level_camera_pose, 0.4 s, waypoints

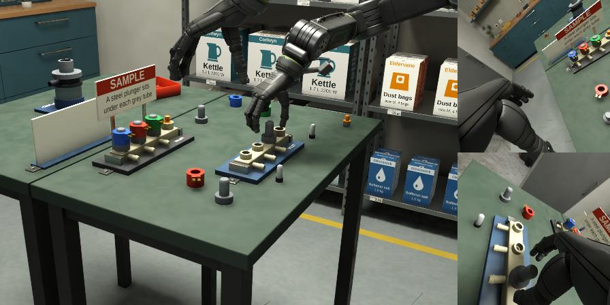R 95 373 1093, 0 100 0, -88 0 -47, 55, tips 13 6 104, 20 74 105, 6 73 105, -8 33 55, -18 33 50. L -22 187 773, 0 100 0, 96 0 -29, 81, tips 13 10 103, 18 -89 104, 3 -90 105, -11 -90 102, -24 -88 86. Base. Camera 447, 1 37 93, 100 -2 0
R524593523500600500412500453055t500500500i500500500m500500500r500500500l500500500 L495547443500600500596500471081t500500500i500500500m500500500r500500500l500500500 B500500500

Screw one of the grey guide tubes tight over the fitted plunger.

R518593520500600500408500462056r500500499
